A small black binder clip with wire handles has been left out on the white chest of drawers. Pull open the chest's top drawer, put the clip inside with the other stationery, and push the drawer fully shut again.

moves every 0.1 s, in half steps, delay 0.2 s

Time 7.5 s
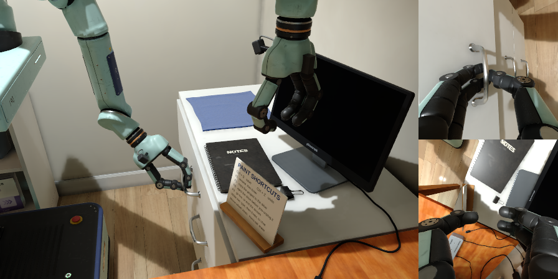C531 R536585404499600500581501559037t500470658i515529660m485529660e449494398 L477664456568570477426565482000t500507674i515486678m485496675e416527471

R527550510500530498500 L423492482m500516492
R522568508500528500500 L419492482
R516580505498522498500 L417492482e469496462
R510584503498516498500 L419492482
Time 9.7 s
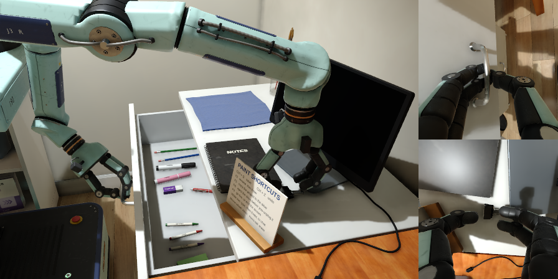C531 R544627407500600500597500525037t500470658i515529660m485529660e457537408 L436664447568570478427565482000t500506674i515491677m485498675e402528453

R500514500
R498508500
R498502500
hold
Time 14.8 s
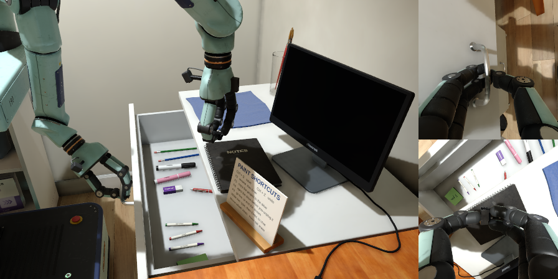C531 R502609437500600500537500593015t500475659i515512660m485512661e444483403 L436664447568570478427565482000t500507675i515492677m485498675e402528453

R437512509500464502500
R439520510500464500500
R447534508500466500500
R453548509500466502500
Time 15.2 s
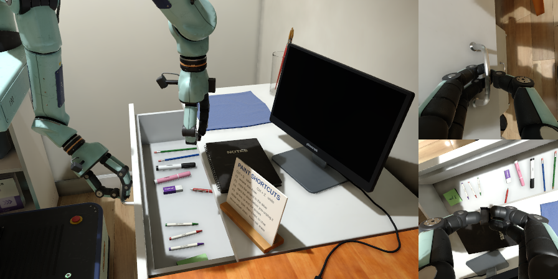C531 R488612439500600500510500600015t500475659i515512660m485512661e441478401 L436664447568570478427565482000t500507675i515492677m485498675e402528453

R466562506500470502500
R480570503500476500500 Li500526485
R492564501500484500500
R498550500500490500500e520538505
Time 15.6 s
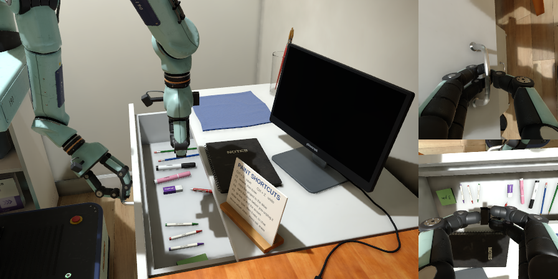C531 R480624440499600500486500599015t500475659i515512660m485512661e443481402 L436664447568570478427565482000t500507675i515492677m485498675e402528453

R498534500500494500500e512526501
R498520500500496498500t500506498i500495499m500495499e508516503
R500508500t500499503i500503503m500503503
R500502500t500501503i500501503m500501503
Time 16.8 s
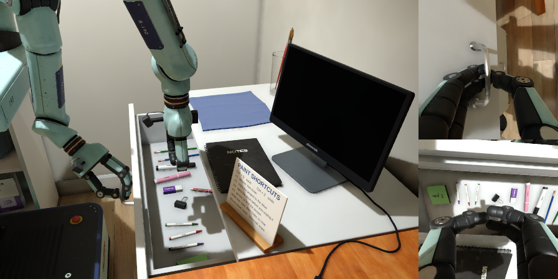C531 R479634440500600500478500598000t500490658i515506659m485506660e448490404 L437665447568570478427566481000t500505674i515495676m485498675e402529453

R498506502500502500500t500492502i500510501m500509501
R496516506500504500500t500482503i500514501m500514501
R495526508500506500500t500479502i500521501m500520501
R493536510500508500500i500518501m500518501
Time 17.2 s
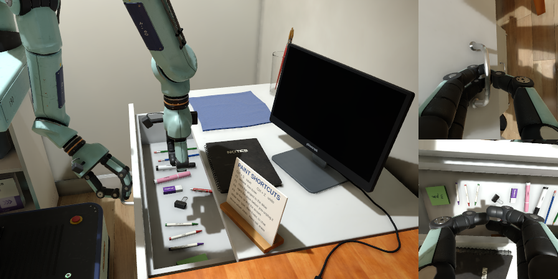C531 R479636441500600500479500598000t500488657i515508659m485508659e448491404 L436665447568570478427566481000t500505674i515495676m485498675e402529453

R489546511500510500500t500493500
R489560515500514498500t500498500
R489572517500520498500
R491576517500524498500
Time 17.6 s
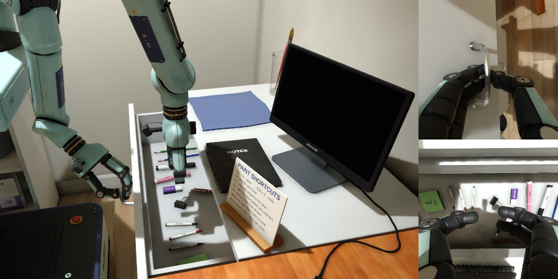C531 R477645443499600500486500599035t500470659i515528660m485528660e451496408 L436665447568570478427565481000t500505674i515495676m485498675e402529453

R495574514500528500500
R499562510500530500500
R504548504500528498500
R506538504500524498500
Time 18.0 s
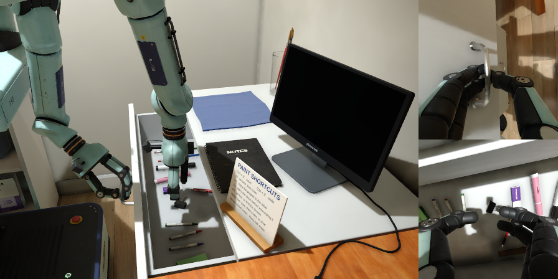C531 R476661446499600500505500600037t500470659i515529660m485529660e455508418 L436665447568570478427565481000t500505674i515495676m485498675e402529453

R506532500500520498500
R506530500500516500500
R504530502500512500500
R502528500500508498500
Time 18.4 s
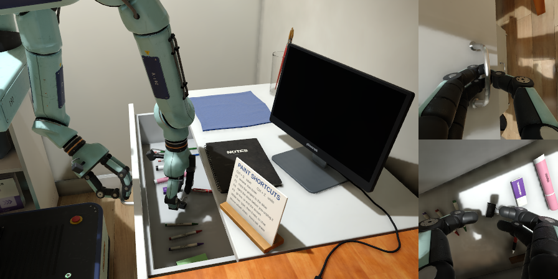C531 R477669447500600500523500597037t500470659i515529660m485529660e456516422 L436665447568570478427565481000t500505674i515495676m485498675e402529453

R498526500
R500520500
R500514500500500500500
R500506500
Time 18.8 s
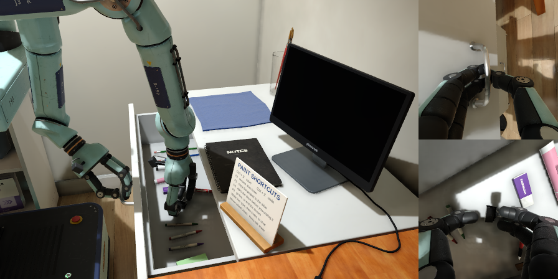C531 R477676447500600500527500596037t500470659i515529660m485529660e457522424 L436665447568570478427565481000t500505674i515495676m485498675e402529453

R500502500
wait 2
Rt500506500i500497500m500497500
Rt500508500i500496500m500495500
Ri500496500
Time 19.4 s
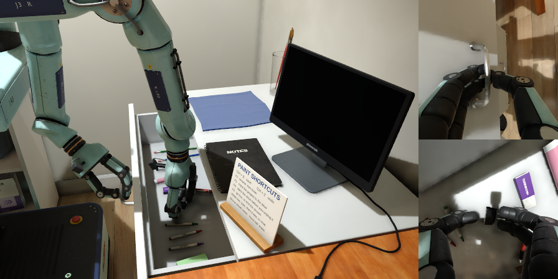C531 R477677447500600500527500596036t500470659i515529660m485529660e457524424 L436665447568570478427566481000t500505674i515495676m485498675e402529453

Rt500503500i500496501m500495501
Rt500501500i500496501m500495501
Rt500501500i500496501m500495501
Rt500499500i500495500m500495500
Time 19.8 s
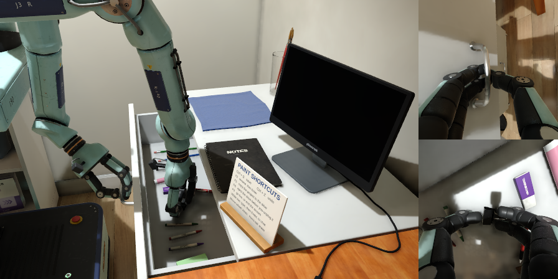C531 R477677447500600500527500596024t500477659i515524660m485523660e457524424 L436665447568570478427565481000t500505674i515495676m485498675e402529453

Rt500498500i500495500m500494500
Ri500495500m500494500
Ri500495500m500495500
Ri500495500m500495500
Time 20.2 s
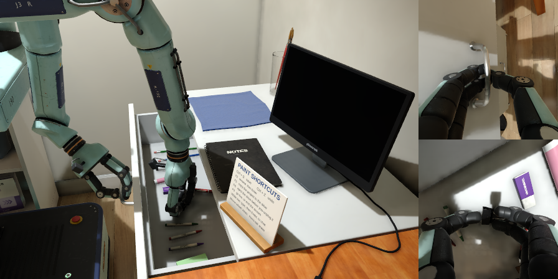C531 R477677447500600500527500596020t500476659i515520660m485517660e457524424 L436665447568570478427566481000t500505674i515495676m485498675e402529453

Ri500495500m500495500
Ri500495500m500499500
Rt500503499i500499500m500499499
Rt500506497i500498498m500498498
Rt500509496i500496497m500495497
Rt500510496i500494497m500494497
hold
R500500500
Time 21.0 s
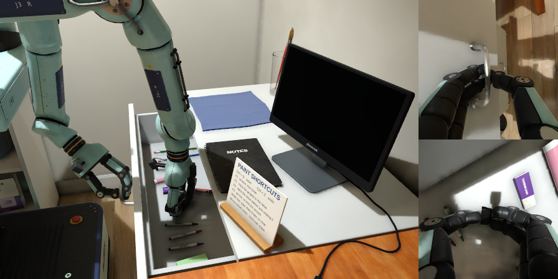C531 R477677447500600500527500596016t500476659i515516659m485513660e457524424 L436665447568570478427565481000t500505674i515495676m485498675e402529453

R500494500500496500500t500508496m500493497
R498488500500492500500
R498484500500488500500
R500482500498482500500
R498486496498478500500
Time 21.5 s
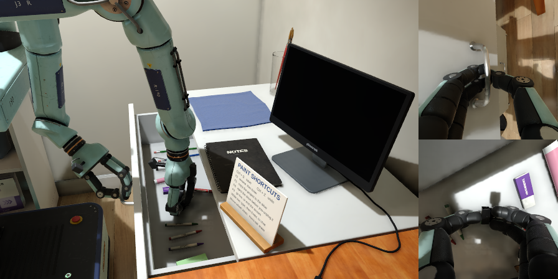C531 R477676447500600500525500597015t500477659i515515659m485514660e457523424 L436665447568570478427565481000t500505674i515495676m485498675e402529453

R498492496500474500500
R498496494500470500500
R496498494500470500500
R496500494500472500500
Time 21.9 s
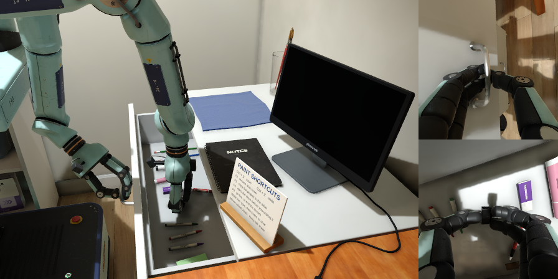C531 R477673446500600500509500600015t500477659i515515659m485514661e456520422 L436665447568570478427565481000t500505674i515495676m485498675e402529453

R498502496500476500500
R498504496500480500500
R498508498500484500500
R498514498500488500500
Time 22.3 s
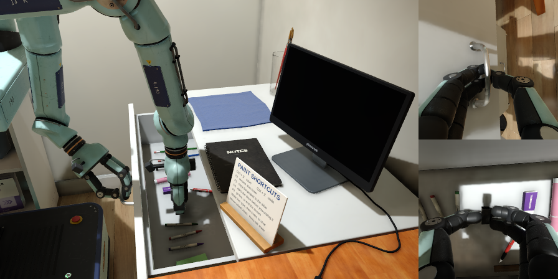C531 R477673445500600500488500599015t500477659i515515660m485514661e457520420 L436665447568570478427565481000t500505674i515495676m485498675e402529453

R500514498500492500500
R500512498
R500508500
hold
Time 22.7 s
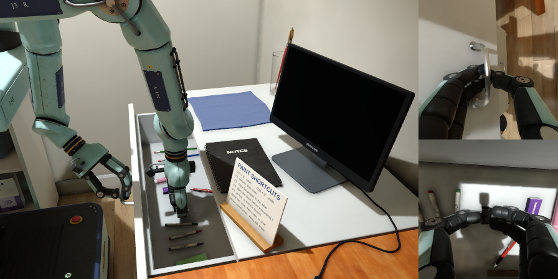C531 R477676444500600500478500598015t500477659i515515660m485514661e457523419 L436665447568570478427565481000t500505674i515495676m485498675e402529453

hold
Ri500497499
hold
Rt500504498i500498499m500496498
R498500500t500499500i500499500m500499500
R500498500i500501500m500501500
R500498500t500499500
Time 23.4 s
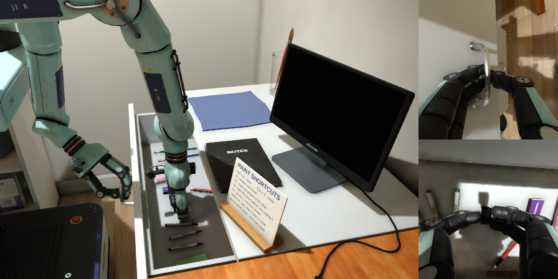C531 R477676444500600500478500598015t500476659i515514659m485513660e457524419 L436665447568570478427566481000t500505674i515495676m485498675e402529453

R500496500t500499500i500502500m500502500
Ri500502500m500502500
R500492500t500495500i500506500m500505500
R498484500i500509500m500510500
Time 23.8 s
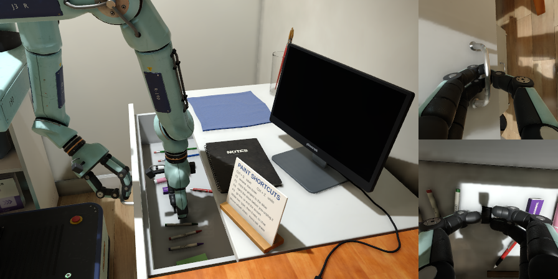C531 R477676444500600500478500598018t500475659i515516659m485515660e457523419 L436665447568570478427565481000t500505674i515495676m485498675e402529453

R500468500t500498500
R500452500t500501500i500505501e495460482
R500432502m500503500
R498412500t500502500
